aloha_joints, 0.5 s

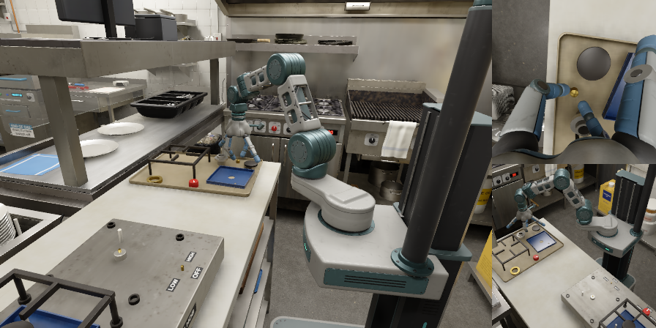R joints 51 -4 24 97 0 59 -95, 437 -427 940, 0 0 -100, 67 74 0, 29, tips 0 -24 157, 124 0 138, 0 24 158, -124 0 138. Torso joints 583. Base. Camera 269 750 1400, 10 -92 -39, -99 -12 2
[0.898, -0.073, 0.424, 1.690, 0.004, 1.029, -1.662, 0.18, 0.000, -0.024, 0.157, 0.124, 0.000, 0.138, 0.000, 0.024, 0.158, -0.124, 0.000, 0.138, 0.583, 0.000, 0.000, 0.000]

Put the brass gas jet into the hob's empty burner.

[0.896, -0.072, 0.455, 1.716, 0.004, 0.973, -1.652, 0.18, 0.000, -0.024, 0.157, 0.124, 0.000, 0.138, 0.000, 0.024, 0.158, -0.124, 0.000, 0.138, 0.583, 0.000, 0.000, -0.001]
